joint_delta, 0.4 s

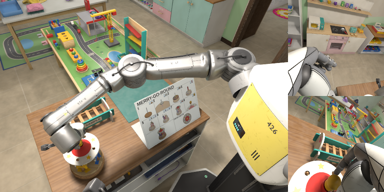R joints 83 28 -89 46 -111 97 -55, 744 -206 229, 0 -1 -100, -1 -100 1, 23, tips 14 24 134, 17 78 136, 7 47 76, -11 44 67. L joints 66 58 -28 100 -107 82 -84, 659 141 558, 13 -73 -67, -86 -42 30, 104, tips 9 10 133, 25 -112 135, 7 -113 135, -11 -113 131. Torso joints 851. Base. Camera 540 265 1009, -13 -67 -73, -99 16 3

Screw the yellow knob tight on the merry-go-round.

R512648455781403250232499t500500500i500499500m500500504r500499503 L500500500499500500500500 B500500500
